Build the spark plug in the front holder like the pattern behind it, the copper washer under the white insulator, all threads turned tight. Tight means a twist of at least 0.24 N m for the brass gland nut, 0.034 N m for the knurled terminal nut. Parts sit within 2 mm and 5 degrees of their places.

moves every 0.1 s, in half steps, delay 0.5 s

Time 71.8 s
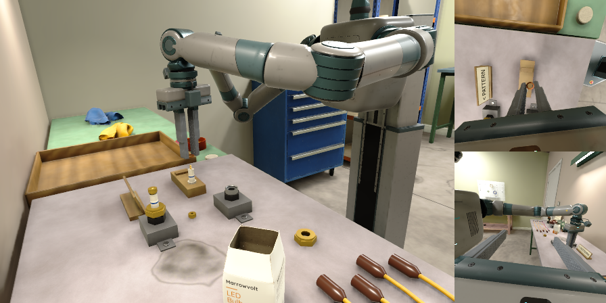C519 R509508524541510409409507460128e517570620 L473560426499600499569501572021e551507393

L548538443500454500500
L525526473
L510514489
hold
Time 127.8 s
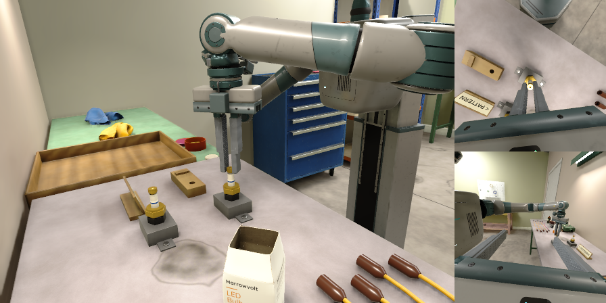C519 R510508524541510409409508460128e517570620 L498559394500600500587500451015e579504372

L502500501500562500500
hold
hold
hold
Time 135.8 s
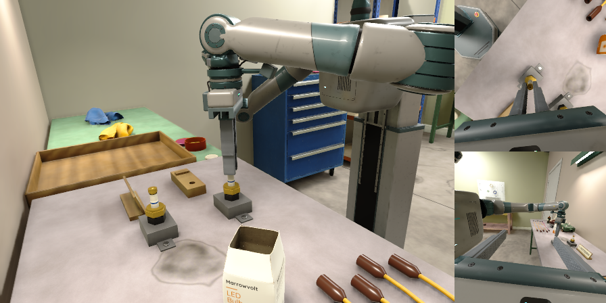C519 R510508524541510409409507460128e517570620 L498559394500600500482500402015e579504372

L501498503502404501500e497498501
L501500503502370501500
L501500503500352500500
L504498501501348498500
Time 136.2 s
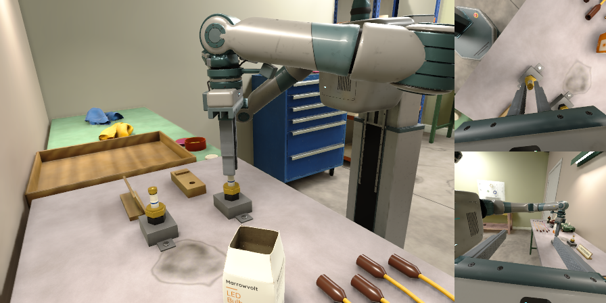C519 R510508524541510409409508460128e517570620 L498559394500600500482500402025e579504372

L504498501501344498500
L502498501500344500500
L502498501500344500500
L502498501500344500500e497498501
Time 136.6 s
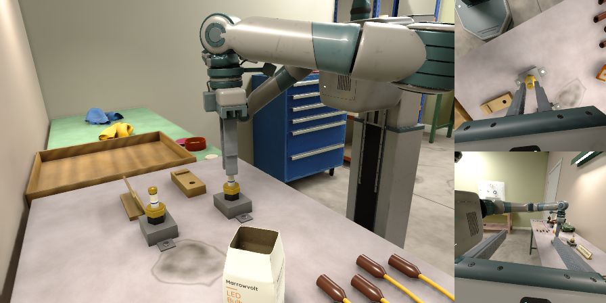C519 R510508524541510409409508460128e517570620 L498559394500600500529500404023e579504372

L501496503502344501500
L502496501502344501500
L502498501500344500500
L502498501500342500500
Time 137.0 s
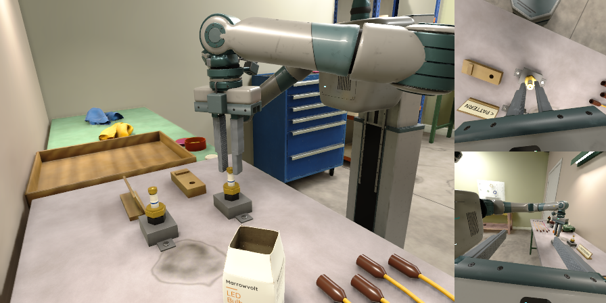C519 R510508524541510409409508460128e517570620 L498559394500600500590500456023e579504372

L501498503500342500500
L501498503500344500500
L501498503500344500500
L502498501500344500500
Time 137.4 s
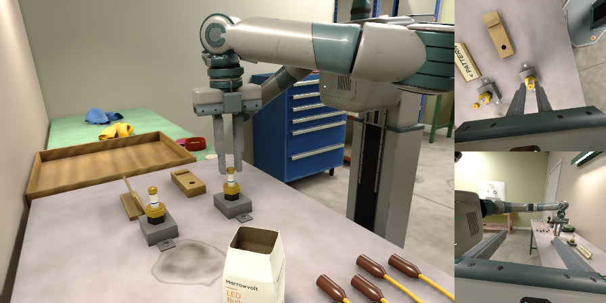C519 R510508524541510409409508460128e517570620 L498559394500600500593500537023e579504372

L502498501500344500500
L502498501500344500500e495498502
L502498501500344500500
L502498501502342501500
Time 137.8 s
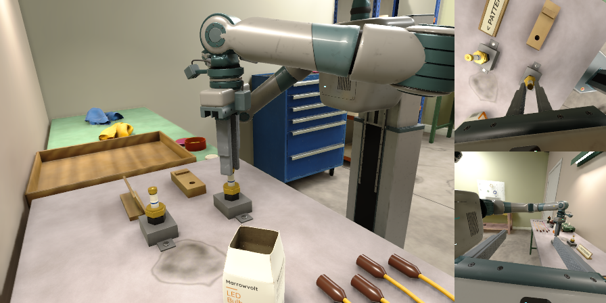C519 R510508524541510409409508460128e517570620 L498559394500600500535500594023e579505372

L504498501502342501500
L504498501502342501500
L502498501501344498500
L502498501501344498500
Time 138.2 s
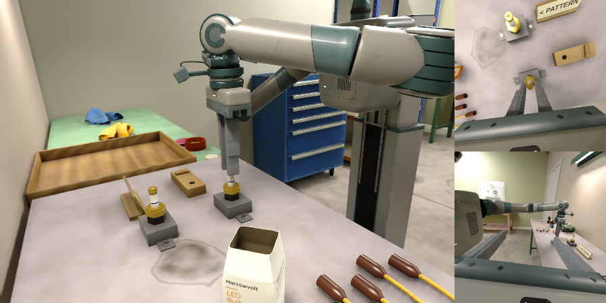C519 R510508524541510409409508460128e517570620 L498559394500600500455500589023e579505372

L502498501501344498500
L502498501501344498500
L502498501500352500500e495498502
L502498501500390500500
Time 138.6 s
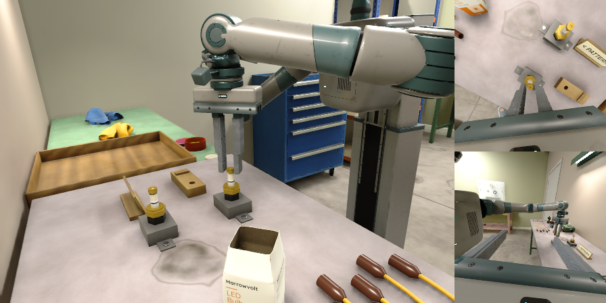C519 R510508524541510409409507460128e517570620 L498559394499600500403499526023e579505372

L502498501500434500500
hold
hold
hold
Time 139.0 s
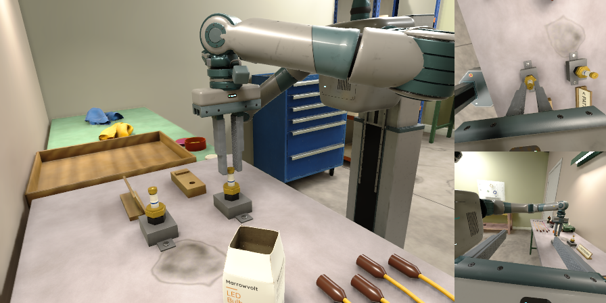C519 R510508524541510409409508460128e517570620 L498559394500600500415500447023e579506372

hold
L503498503500504500488
L503496503500512500500
L502498501500550500500
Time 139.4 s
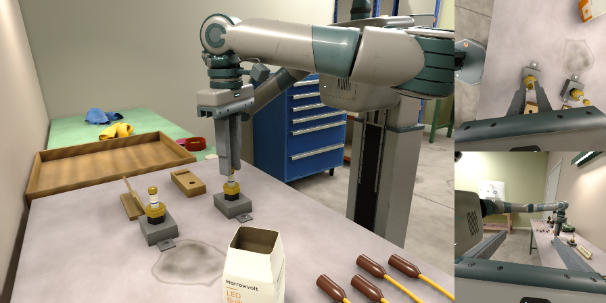C519 R510508524541510409409507460128e517570620 L498559394500600500441500419023e579506372

L502498501500590500500
L502498501499622502500
L502498501499638502500
L502496501499644502500
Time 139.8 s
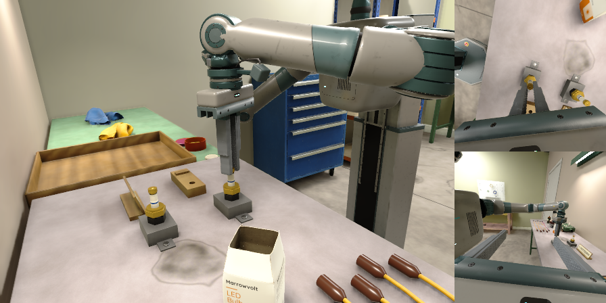C519 R510508524541510409409508460128e517570620 L498559394500600500441500419016e579506372

L502496501499646502500
L501496503499648502500
L501496503499648502500
L501496503499648502500
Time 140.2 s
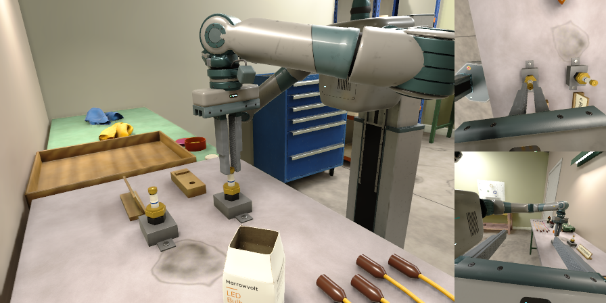C519 R510508524541510409409508460128e517570620 L498559394500600500412500453016e579506372

L502496501499648502500e500494500
L502496501499648502500
L502496501501648503500
L502496501501648503500
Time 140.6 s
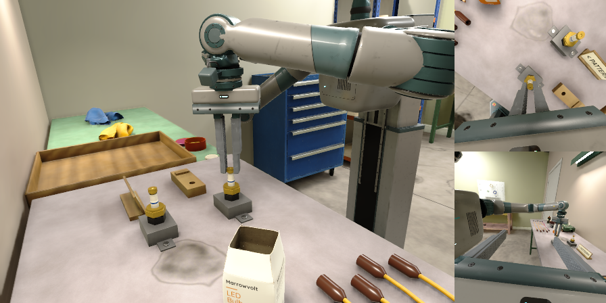C519 R509508523541510409409508460128e517570620 L498559394501600500404501528016e578506372

L502496501501648503500
L502496501501648503500
L502496501499648502500
L502496501500648500500
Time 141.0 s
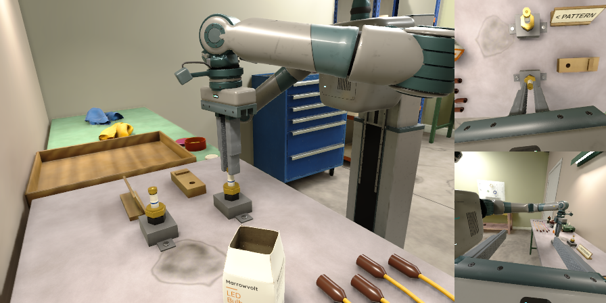C519 R510508523541510409409508460128e517570620 L498559394501600500452501588016e578505372

L502496501500648500500e495494502
L502496501500648500500
L502496501499648502500
L502496501499648502500
